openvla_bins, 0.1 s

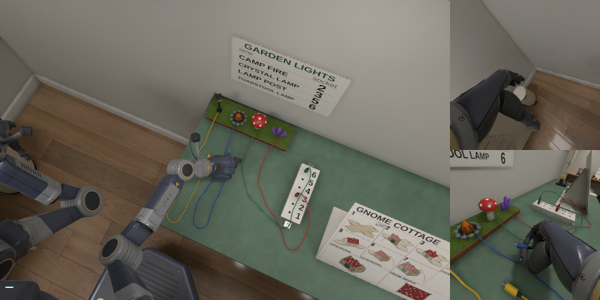R 17 30 1309, 20 -15 97, 98 12 -18, 2, tips 18 34 107, 19 56 108, 7 44 66, -10 40 59, -21 39 54. L -617 -27 1094, 2 27 96, 54 81 -24, 96, tips 15 12 123, 21 -106 124, 4 -106 125, -13 -107 122, -28 -104 102. Base. Camera 1287, 0 -33 -94

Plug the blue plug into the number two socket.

131 128 123 127 130 123 2 128 128 128 128 128 128 128 128 128 128 128 128 128 128 128 128 128 128 128 128 128 255 128 128 128 128 128 128 128 128 128 128 128 128 128 128 128 128 128 128
